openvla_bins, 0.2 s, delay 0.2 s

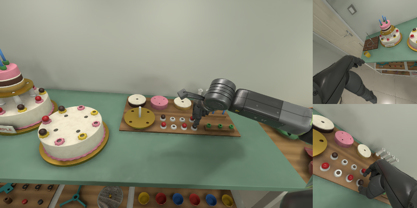R 159 67 630, -9 80 59, 11 -58 81, 18, tips 15 24 124, 15 70 126, 7 44 74, -10 40 66, -22 39 59. L -540 47 66, -8 80 59, 57 52 -64, 96, tips 15 12 123, 21 -106 124, 4 -106 125, -13 -107 122, -28 -104 102. Base. Head -35 30. Camera 476, 8 -80 -59

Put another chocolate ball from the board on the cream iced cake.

128 128 128 128 128 128 48 128 128 128 128 128 128 128 128 128 128 128 128 128 128 128 128 128 128 128 128 128 255 128 128 128 128 128 128 128 128 128 128 128 128 128 128 128 128 128 128 128 128
